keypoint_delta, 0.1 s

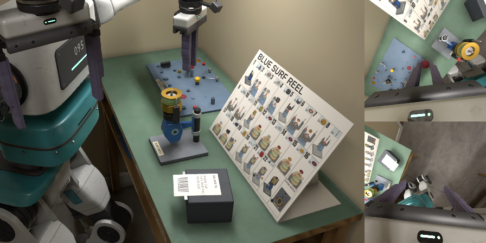R -199 353 560, 0 100 0, -78 0 -63, 128. L 29 539 1101, 0 100 0, -46 1 -89, 28. Base. Camera 757, 1 56 83, 100 -1 0

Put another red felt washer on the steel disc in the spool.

R500500500 L487490453499499508496500488 B500500500
